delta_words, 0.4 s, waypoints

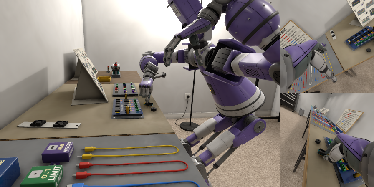R 39 295 917, -4 95 -31, -31 -31 -90, 0, tips 15 37 123, 17 52 124, 7 45 63, -10 43 56. L 146 58 619, 0 100 0, 99 0 12, 96, tips 15 12 123, 21 -106 124, 4 -106 125, -13 -107 122. Base. Camera 317, 0 26 96, 100 -1 0

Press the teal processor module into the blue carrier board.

R away 2 cw 1t500498500i500501500m500500501r500500501 L up 1
